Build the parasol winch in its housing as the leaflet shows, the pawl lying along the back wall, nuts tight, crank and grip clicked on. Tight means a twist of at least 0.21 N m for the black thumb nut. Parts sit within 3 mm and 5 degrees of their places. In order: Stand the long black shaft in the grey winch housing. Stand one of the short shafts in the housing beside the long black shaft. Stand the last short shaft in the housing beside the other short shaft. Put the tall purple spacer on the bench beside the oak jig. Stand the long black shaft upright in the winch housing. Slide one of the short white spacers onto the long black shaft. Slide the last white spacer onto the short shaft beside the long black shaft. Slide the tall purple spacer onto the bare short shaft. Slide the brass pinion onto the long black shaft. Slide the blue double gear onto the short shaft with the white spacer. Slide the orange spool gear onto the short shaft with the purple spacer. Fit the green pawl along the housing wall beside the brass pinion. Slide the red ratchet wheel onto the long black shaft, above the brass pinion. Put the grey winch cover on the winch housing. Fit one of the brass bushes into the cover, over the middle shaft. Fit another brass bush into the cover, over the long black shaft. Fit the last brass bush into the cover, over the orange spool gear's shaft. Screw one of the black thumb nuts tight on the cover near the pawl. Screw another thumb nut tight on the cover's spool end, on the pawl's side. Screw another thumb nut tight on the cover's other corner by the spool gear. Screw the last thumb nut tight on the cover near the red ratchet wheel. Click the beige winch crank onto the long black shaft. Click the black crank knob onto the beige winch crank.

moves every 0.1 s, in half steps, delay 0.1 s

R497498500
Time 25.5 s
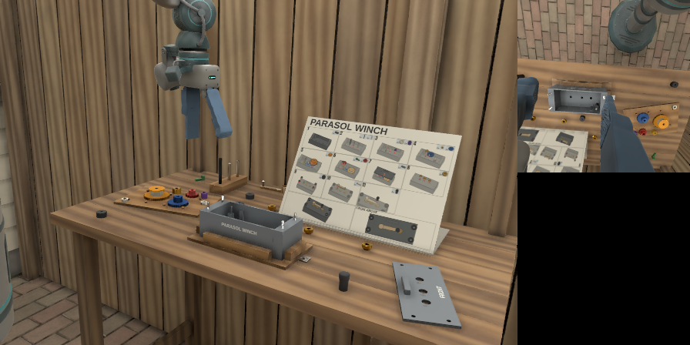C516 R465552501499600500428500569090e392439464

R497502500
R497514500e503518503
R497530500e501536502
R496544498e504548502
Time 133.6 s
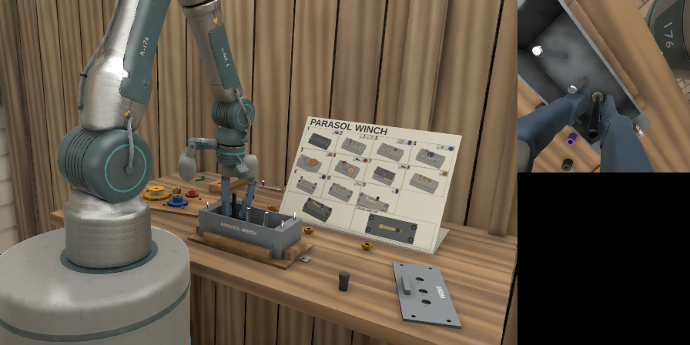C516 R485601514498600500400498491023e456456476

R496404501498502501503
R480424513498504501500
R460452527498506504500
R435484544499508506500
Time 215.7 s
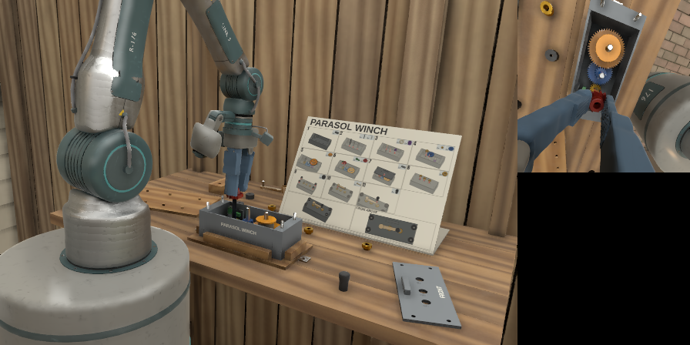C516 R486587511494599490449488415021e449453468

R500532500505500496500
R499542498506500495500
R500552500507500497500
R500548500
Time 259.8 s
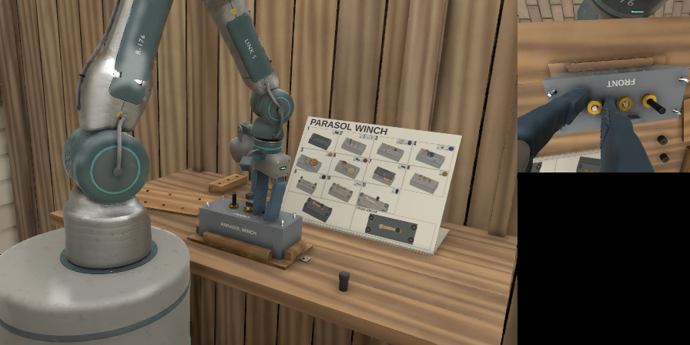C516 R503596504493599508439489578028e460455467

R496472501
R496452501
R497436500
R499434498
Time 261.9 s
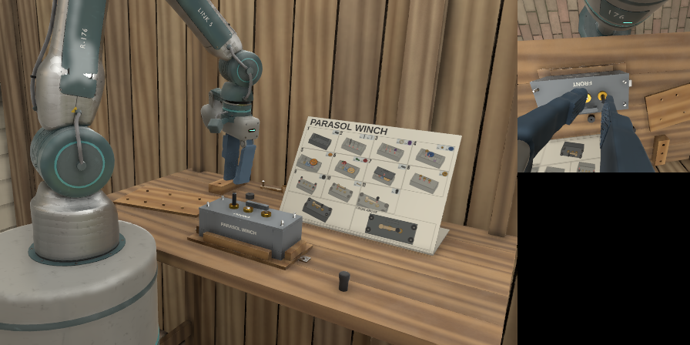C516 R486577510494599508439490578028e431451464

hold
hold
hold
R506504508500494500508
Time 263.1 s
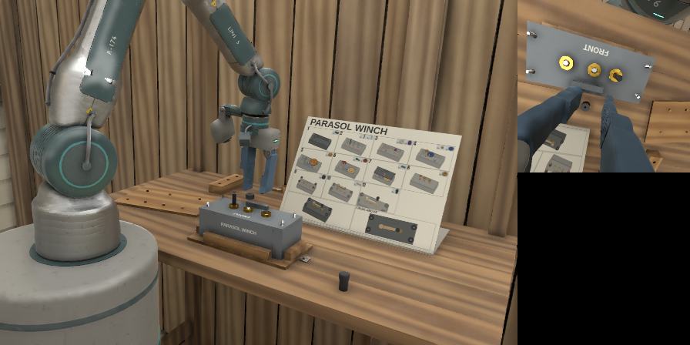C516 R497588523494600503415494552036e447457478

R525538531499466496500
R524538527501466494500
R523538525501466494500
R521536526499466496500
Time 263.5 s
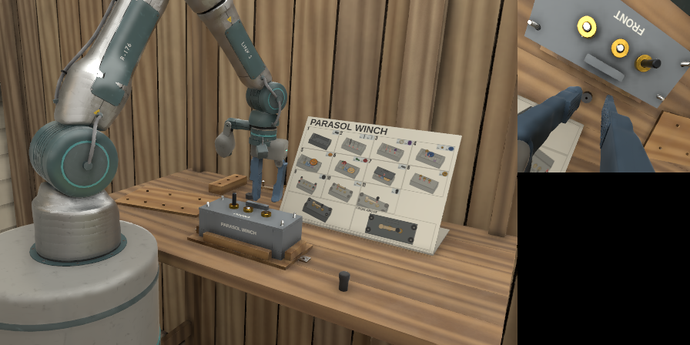C516 R503597530496600501404496529036e455463487

R521536526499468496500
R516528520501476494500
R510518512502484496500
R504506505502492499500
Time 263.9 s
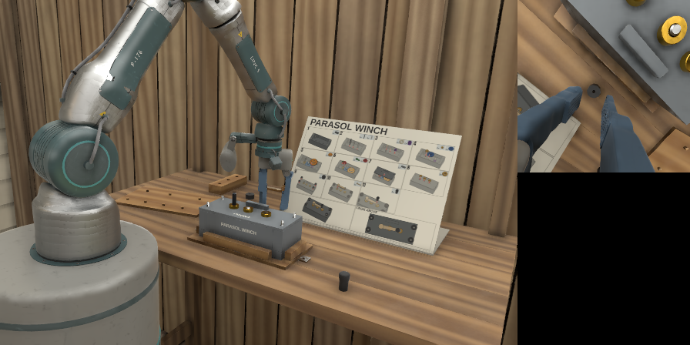C516 R507605536499600500400499506036e461468493

R501500502
hold
hold
hold
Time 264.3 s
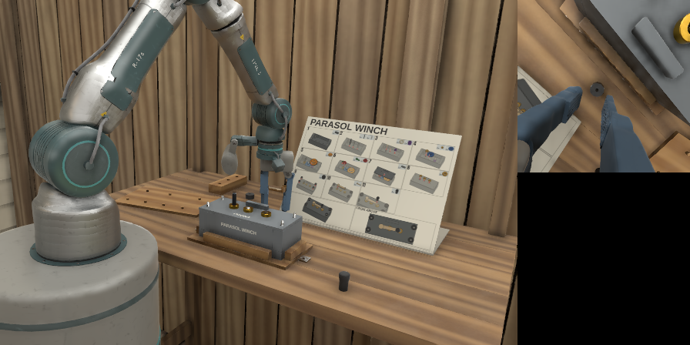C516 R508606537500600500400500502036e461469494

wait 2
R498508494
R498522488499500498500
R499536486
R498542488
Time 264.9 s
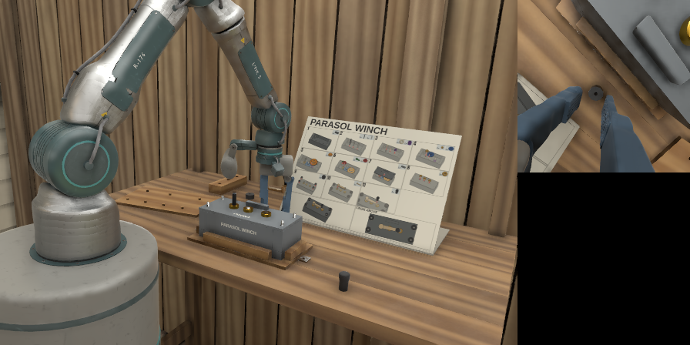C516 R508609535500600500400500502036e462470495

R498536494
R499522498
R499510498
hold
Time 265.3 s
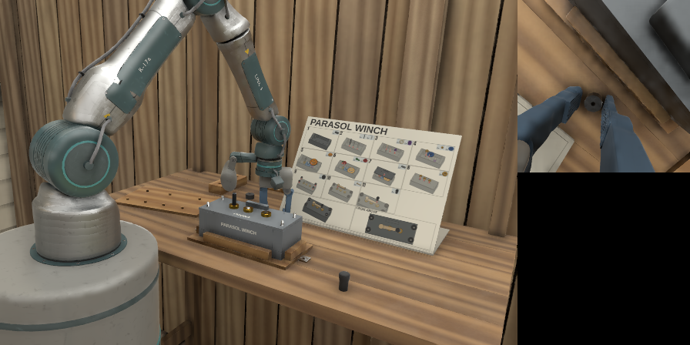C516 R508616534500600499400500502036e466474498

hold
R499498498502498499484
hold
R497498500500500500500
hold
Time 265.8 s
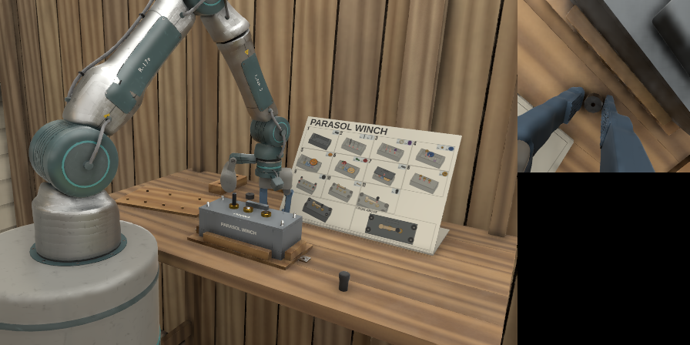C516 R508616534501600500400501502026e466474498

R499498498
R499498498500500500493
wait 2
R499482498
R496468498500494500500
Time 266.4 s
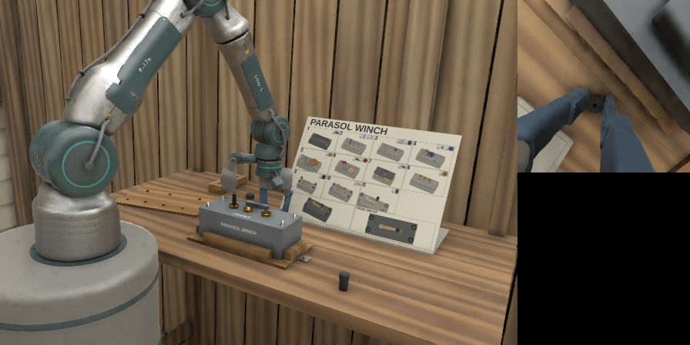C516 R508616534500600500400500502026e466474498

R485454494500470500500
R472448491500444500500
R467442491500430500500
R464444490497426500500
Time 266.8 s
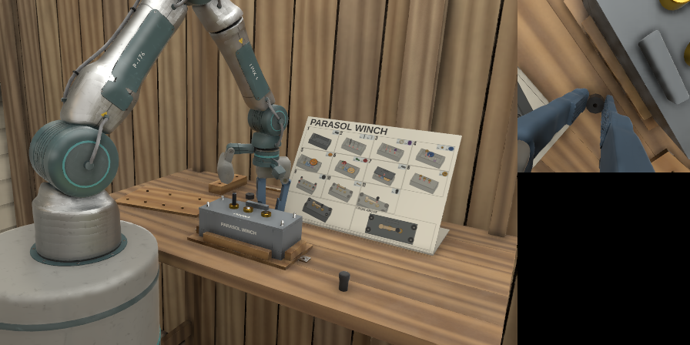C516 R505608533501600500402501480026e461468493

R463448489497424500500
R462452487498424501500
R462456484498424501500
R460462486500424500500
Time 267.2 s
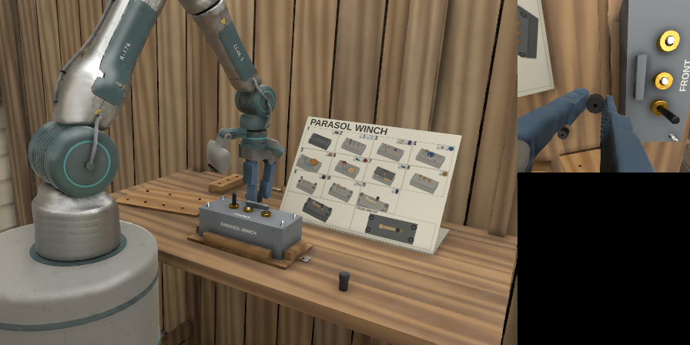C516 R498597531501600500428500430026e451461487

R456470484500424500500
R455476482498424501500
R454484481497424500500
R451490480500424500500
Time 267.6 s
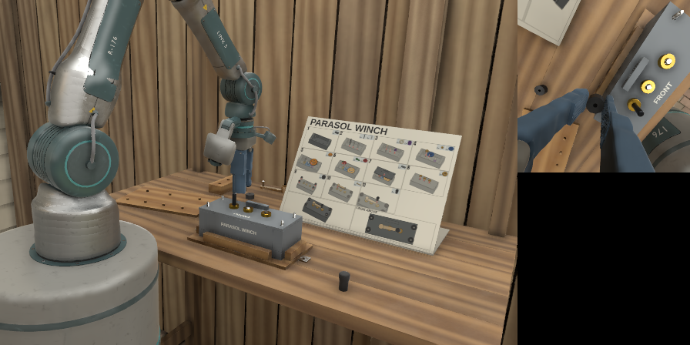C516 R489590528501600500478500402026e442457480

R451496480500426500500
R454498481500430500500
R465498485498446501500
R476498489498466501500
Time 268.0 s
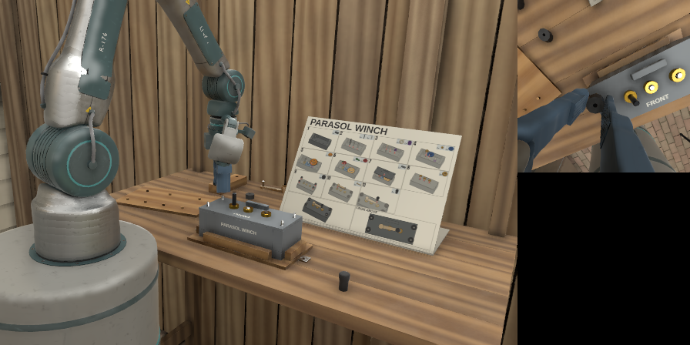C516 R479589524501600500533500406026e436454476

R488500494500484500500
R496498498
R499498498500500500500
hold
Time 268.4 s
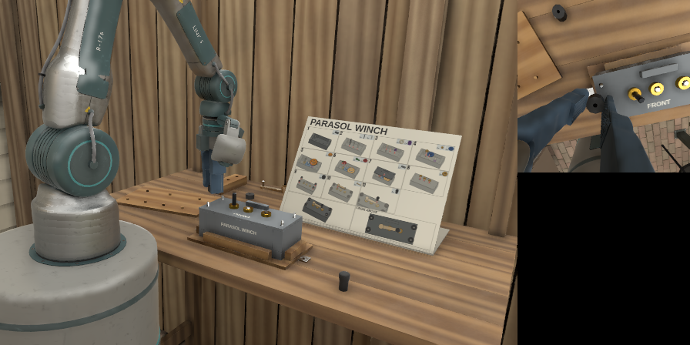C516 R476589523501600500548500412026e434453474

hold
hold
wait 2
R510500502
R519504508
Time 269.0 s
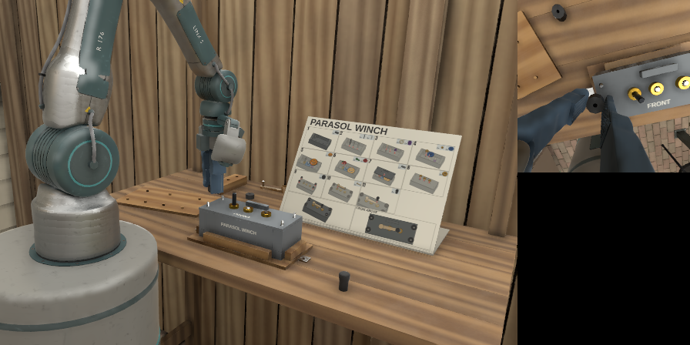C516 R476589523501600500548500412026e434454475

R524510511
R522512508
R513514503
R503514500
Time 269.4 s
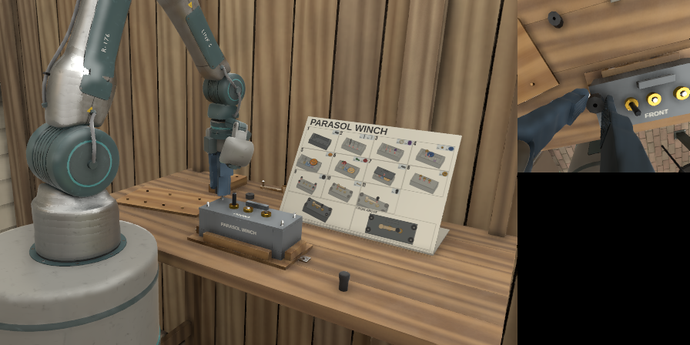C516 R480592525500600500548500412026e438455478

R499514498
R499512498
hold
hold
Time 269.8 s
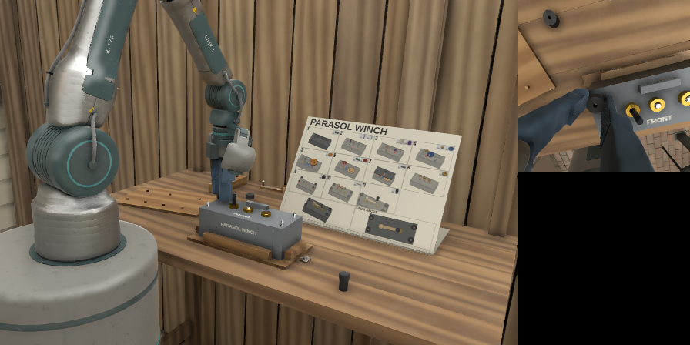C516 R481595525500600500548500412026e441456481

R496502498501526502505
R492502496501556502500
R489502496501584502500
R487502497501604502500
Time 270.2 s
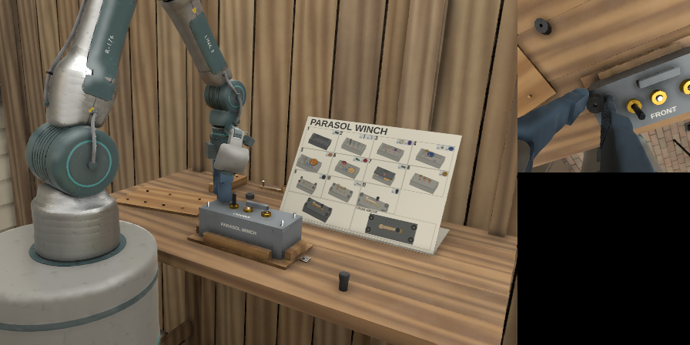C516 R480595525500600500530500404026e440456480

R486502501501612502500
R487502503503614500500
R487502506503616500500
R489500509501616502500
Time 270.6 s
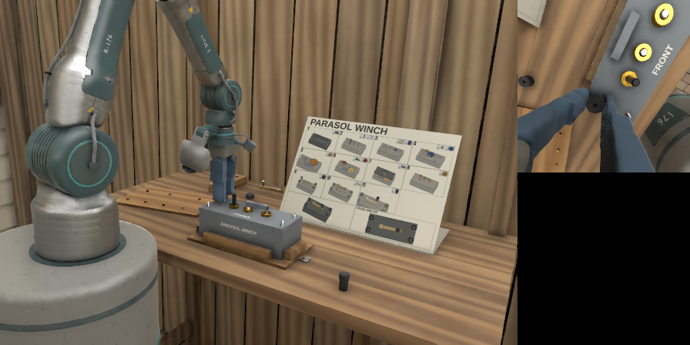C516 R478595525501600499452500413026e439456480

R490500510501616502500
R492502512503616500500
R496500514503616500500
R498500514503614500500
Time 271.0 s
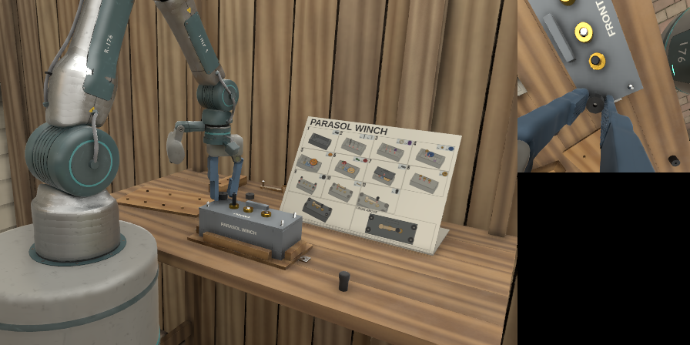C516 R476595527500600499402500481026e439456481

R502500512503614500500
R504500512504616499500
R506500511504616499500
R509500508503616500500
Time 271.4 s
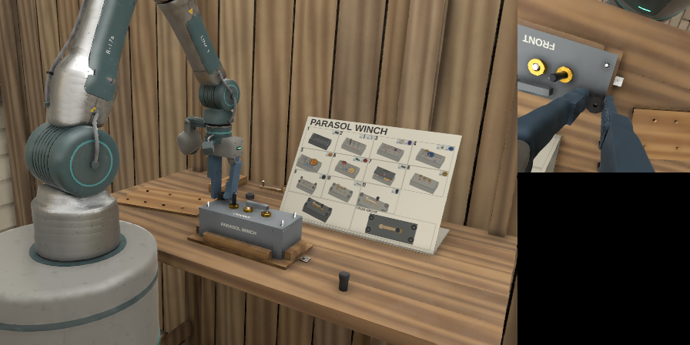C516 R477595530500600499421501562026e439457483

R511500507503616500500
R513500503502616499500
R513500500502616499500
R513500497502616499500
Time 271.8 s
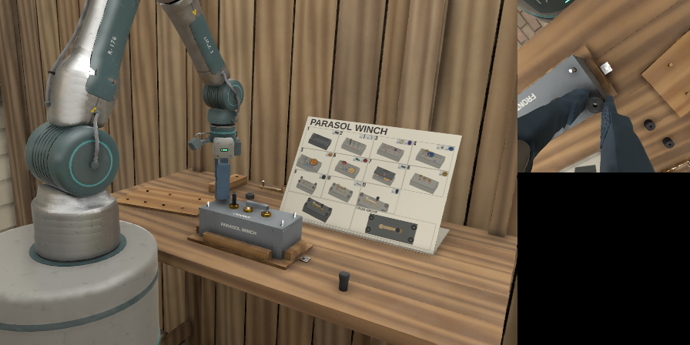C516 R479595531500600499496501600026e441457484

R511500494502616499500
R511500491502616499500
R510500490502616499500
R506500488500616500500
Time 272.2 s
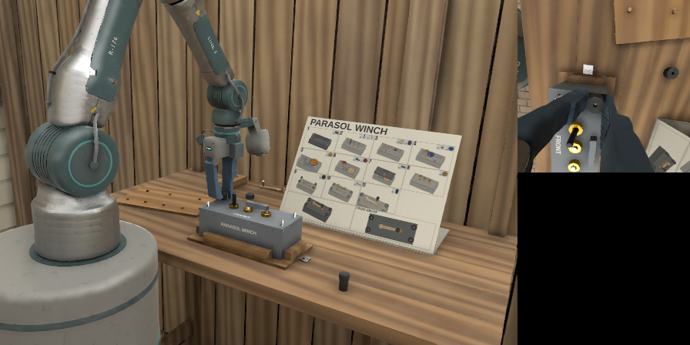C516 R482595530500600500573500568026e442457484

R504500486500616500500
R502500486500612500500
R498500488500594500500
R497500490500570500500
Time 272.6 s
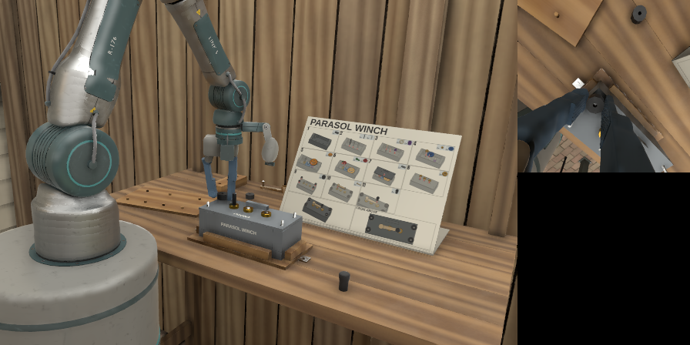C516 R483595528500600500599500490026e442457482

R498500494500540500500
hold
hold
hold
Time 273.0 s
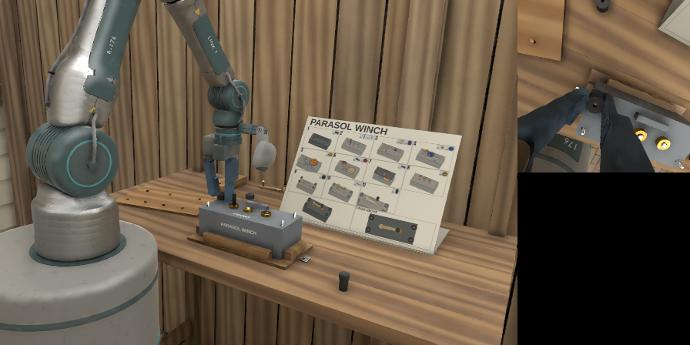C516 R482595527500600500591500458026e442457482

R499500498500500500510
hold
hold
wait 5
R502498499500486500500
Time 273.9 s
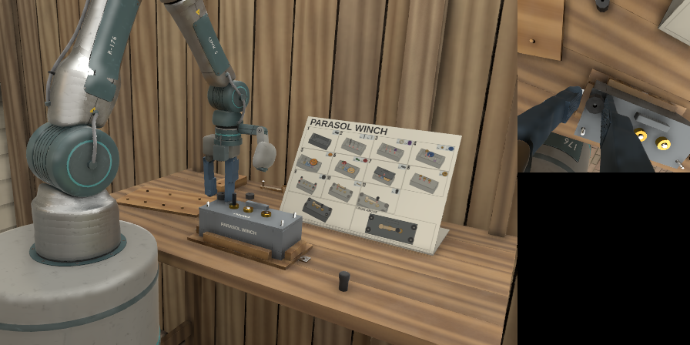C516 R482595527500600500591500458036e442457482

R504496502500460497500
R506496508499432496500
R502496512499406493500
R498496514501390494500
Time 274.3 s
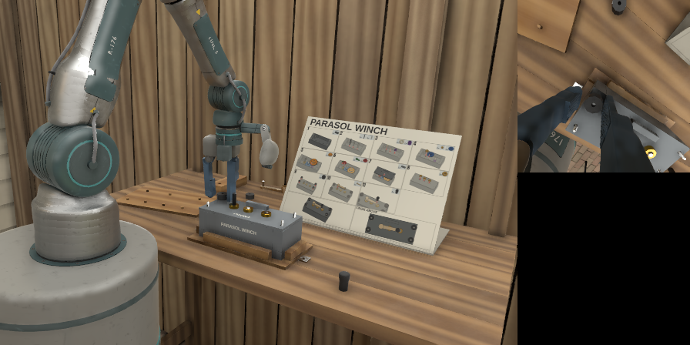C516 R483595527502600500599498485036e442457482

R494496512502386496500
R492496512502386496500
R489496512503386495500
R485496510505386496500
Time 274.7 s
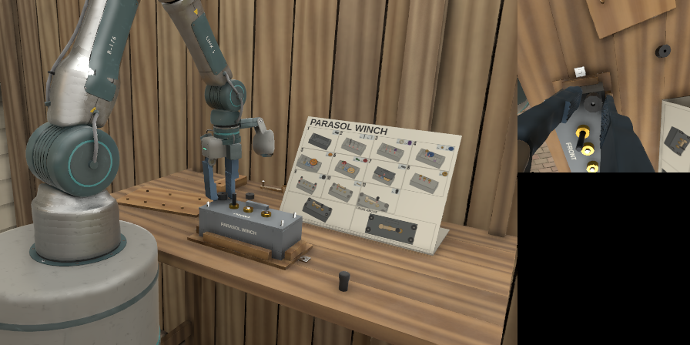C516 R483595530504600503577495563036e441457482

R484498505504386499500
R483498501504384499500
R482498497503384500500
R482496494500386500500
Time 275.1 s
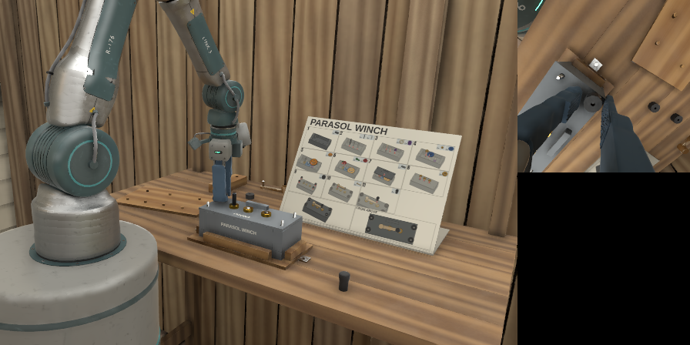C516 R479595532501600508502492600036e440456481

R484496493500386500500
R486498488500386500500
R487500484498386501500
R492498483498386501500
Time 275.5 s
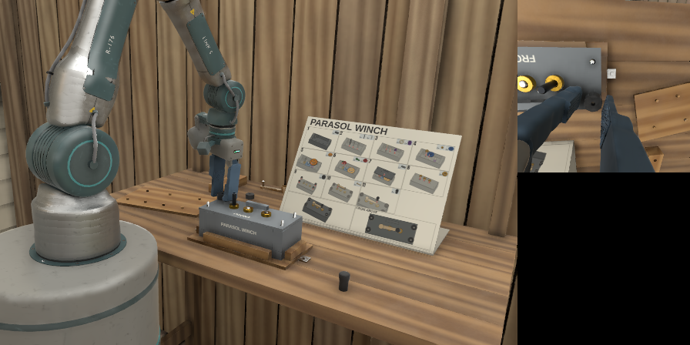C516 R476595531494600506426492566036e440456481

R493498482500384500500
R498498481500384500500
R501498482499386498500
R506498482499386498500
